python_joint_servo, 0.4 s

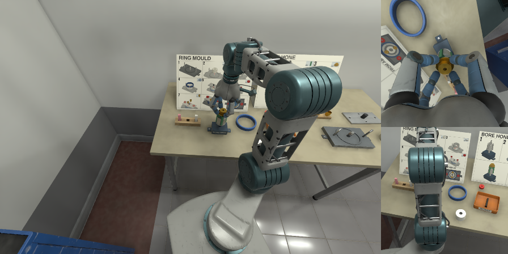R joints 54 -50 0 107 -1 73 -92, 477 -155 149, 0 0 -100, 2 100 0, 40, tips 0 -30 157, 30 0 158, 0 30 157, -30 0 158. Torso joints 485. Camera 14 141 653, 62 -18 -77, -28 -96 0
arm.servo_j([0.944, -0.873, 0.002, 1.862, -0.015, 1.282, -1.602])
arm.gripper.move(0.040)
arm.move_thumb(0.000, -0.030, 0.157)
arm.move_index(0.030, 0.000, 0.158)
arm.move_middle(0.000, 0.030, 0.157)
arm.move_ring(-0.030, 0.000, 0.158)
torso.move(0.485)

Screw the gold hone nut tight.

arm.servo_j([1.005, -0.957, 0.028, 1.831, -0.007, 1.284, -2.359])
arm.gripper.move(0.027)
arm.move_thumb(0.000, -0.021, 0.157)
arm.move_index(0.021, 0.000, 0.158)
arm.move_middle(0.000, 0.021, 0.157)
arm.move_ring(-0.021, 0.000, 0.157)
